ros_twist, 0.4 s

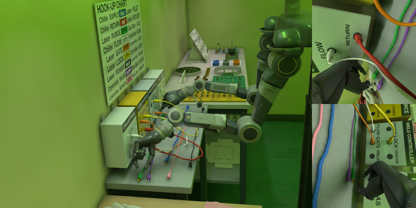R 642 -256 53, 61 -43 -66, 66 74 14, 17, tips 15 24 124, 15 70 125, 6 43 74, -10 40 66, -21 39 59. L 621 388 54, 4 71 -71, -100 0 -6, 10, tips 15 -29 124, 15 -64 125, 6 -44 74, -10 -40 66, -22 -39 59. Base. Camera 266 1499 730, 23 -91 -34, -97 -21 -8

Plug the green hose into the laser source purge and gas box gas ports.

right_twist: {linear: {x: 0.028, y: 0.001, z: -0.072}, angular: {x: 0.00, y: 0.00, z: 0.00}}
right_gripper: {position: 0.011}
right_thumb: {thumb_x: 0.002, thumb_y: 0.010, thumb_z: 0.000}
right_index: {index_x: 0.000, index_y: -0.010, index_z: 0.000}
right_middle: {middle_x: 0.000, middle_y: 0.000, middle_z: 0.000}
right_ring: {ring_x: 0.000, ring_y: 0.000, ring_z: 0.000}
right_little: {little_x: 0.000, little_y: 0.000, little_z: 0.000}
left_twist: {linear: {x: 0.000, y: 0.000, z: 0.000}, angular: {x: 0.00, y: 0.00, z: 0.00}}
left_gripper: {position: 0.010}
left_thumb: {thumb_x: 0.000, thumb_y: 0.000, thumb_z: 0.000}
left_index: {index_x: 0.000, index_y: 0.000, index_z: 0.000}
left_middle: {middle_x: 0.000, middle_y: 0.000, middle_z: 0.000}
left_ring: {ring_x: 0.000, ring_y: 0.000, ring_z: 0.000}
left_little: {little_x: 0.000, little_y: 0.000, little_z: 0.000}
cmd_vel: {linear: {x: 0.000, y: 0.000}, angular: {z: 0.000}}
